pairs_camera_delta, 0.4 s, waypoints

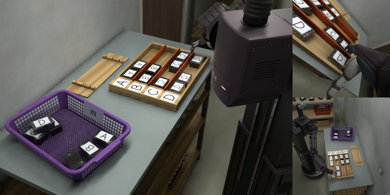R 288 -208 1655, 13 82 55, -88 -16 44, 81, tips 12 -29 91, 18 108 91, 4 109 92, -11 109 90, -25 103 72. Base. Camera 924, 1 -79 -61

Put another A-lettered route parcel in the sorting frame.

position x=+2 y=+25 z=+17 thumb thumb_x=+1 thumb_y=+0 thumb_z=+0 index index_x=+0 index_y=+0 index_z=+0 middle middle_x=+0 middle_y=-1 middle_z=+1 ring ring_x=+0 ring_y=+0 ring_z=+0 little little_x=+0 little_y=+0 little_z=+0 | base forward=+0 left=+0 turn_left=+0.0
